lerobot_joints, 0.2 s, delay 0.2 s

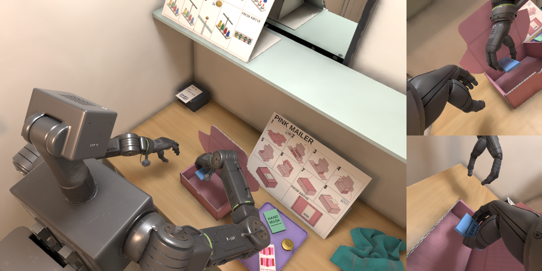R joints 44 23 -62 83 67 -56 -32, 503 -4 959, 0 0 -100, 25 97 0, 40, tips 12 13 104, 17 66 105, 3 65 105, -11 64 102, -23 61 92. L joints 10 43 -38 119 18 -46 37, 469 128 998, 21 -22 -95, -91 32 -27, 36, tips 12 -15 105, 18 -63 105, 3 -64 105, -10 -64 102, -23 -66 91. Torso joints 903. Base. Camera -95 -419 2052, 53 37 -77, 57 -82 0
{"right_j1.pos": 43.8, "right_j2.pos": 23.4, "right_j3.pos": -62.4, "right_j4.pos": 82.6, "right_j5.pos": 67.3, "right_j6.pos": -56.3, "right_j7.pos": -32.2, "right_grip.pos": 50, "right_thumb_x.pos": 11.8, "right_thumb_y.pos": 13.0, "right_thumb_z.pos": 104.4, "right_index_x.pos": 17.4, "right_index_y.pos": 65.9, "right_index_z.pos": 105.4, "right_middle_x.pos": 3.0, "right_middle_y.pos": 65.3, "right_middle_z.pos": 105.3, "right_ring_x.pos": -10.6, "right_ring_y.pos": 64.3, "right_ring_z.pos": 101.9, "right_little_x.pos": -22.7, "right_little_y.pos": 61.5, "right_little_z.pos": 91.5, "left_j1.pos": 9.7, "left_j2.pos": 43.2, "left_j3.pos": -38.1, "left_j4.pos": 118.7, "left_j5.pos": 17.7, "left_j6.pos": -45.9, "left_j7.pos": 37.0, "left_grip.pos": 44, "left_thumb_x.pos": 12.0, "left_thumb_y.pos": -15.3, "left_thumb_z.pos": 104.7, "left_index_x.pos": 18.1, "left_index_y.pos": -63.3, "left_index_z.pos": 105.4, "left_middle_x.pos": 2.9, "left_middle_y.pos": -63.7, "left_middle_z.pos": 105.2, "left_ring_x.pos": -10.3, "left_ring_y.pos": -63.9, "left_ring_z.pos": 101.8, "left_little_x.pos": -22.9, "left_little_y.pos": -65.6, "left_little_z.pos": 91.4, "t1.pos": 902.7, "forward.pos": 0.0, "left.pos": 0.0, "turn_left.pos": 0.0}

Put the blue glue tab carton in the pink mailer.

{"right_j1.pos": 39.4, "right_j2.pos": 18.1, "right_j3.pos": -63.2, "right_j4.pos": 67.9, "right_j5.pos": 69.4, "right_j6.pos": -48.3, "right_j7.pos": -44.3, "right_grip.pos": 32, "right_thumb_x.pos": 12.8, "right_thumb_y.pos": 25.0, "right_thumb_z.pos": 102.4, "right_index_x.pos": 17.4, "right_index_y.pos": 58.8, "right_index_z.pos": 104.6, "right_middle_x.pos": 3.1, "right_middle_y.pos": 61.5, "right_middle_z.pos": 104.7, "right_ring_x.pos": -10.5, "right_ring_y.pos": 61.7, "right_ring_z.pos": 101.5, "right_little_x.pos": -22.7, "right_little_y.pos": 61.3, "right_little_z.pos": 91.5, "left_j1.pos": 9.7, "left_j2.pos": 43.2, "left_j3.pos": -38.1, "left_j4.pos": 118.7, "left_j5.pos": 17.7, "left_j6.pos": -45.9, "left_j7.pos": 37.0, "left_grip.pos": 44, "left_thumb_x.pos": 12.1, "left_thumb_y.pos": -15.4, "left_thumb_z.pos": 104.7, "left_index_x.pos": 18.1, "left_index_y.pos": -63.3, "left_index_z.pos": 105.3, "left_middle_x.pos": 2.9, "left_middle_y.pos": -63.8, "left_middle_z.pos": 105.1, "left_ring_x.pos": -10.3, "left_ring_y.pos": -63.9, "left_ring_z.pos": 101.8, "left_little_x.pos": -22.9, "left_little_y.pos": -65.6, "left_little_z.pos": 91.4, "t1.pos": 902.7, "forward.pos": 0.1, "left.pos": -0.1, "turn_left.pos": 0.0}
